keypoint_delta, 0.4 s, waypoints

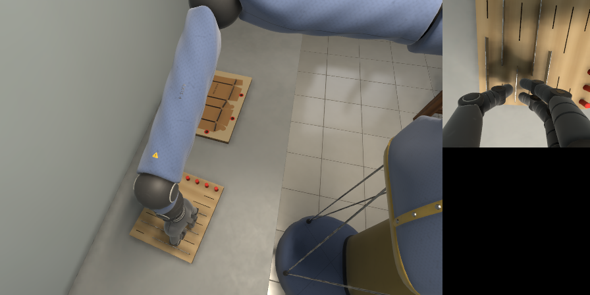R -154 846 189, -1 100 0, 38 0 93, 11, tips 0 -18 176, 15 16 178, -15 15 178. Base. Camera 904, -3 86 50, 100 4 0

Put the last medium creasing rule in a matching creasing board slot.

R501523501501499504498499495t500500500i500500500m500500500 B500500500
